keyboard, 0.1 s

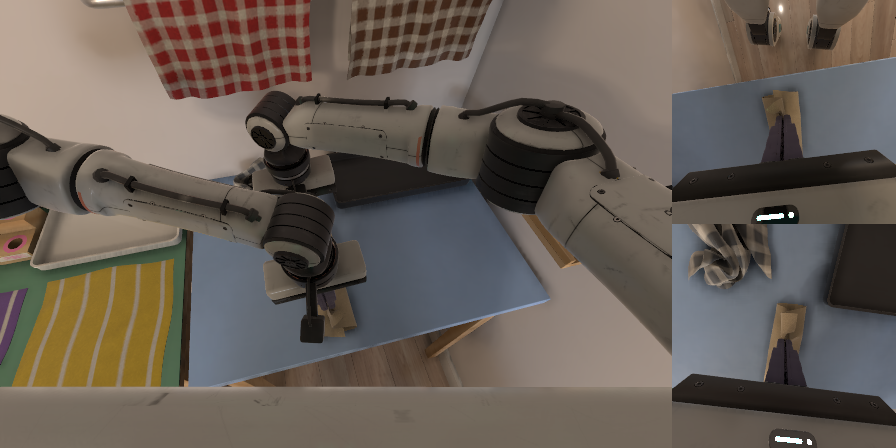R -52 509 332, 11 99 -1, 97 -11 22, 2. L -16 508 180, 8 99 7, -97 9 -22, 2. Base. Head 0 56. Camera 575, 0 83 56, 100 0 0

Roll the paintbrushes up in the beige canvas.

R> a3 f2 s1 x2 L> a3 f2 x2
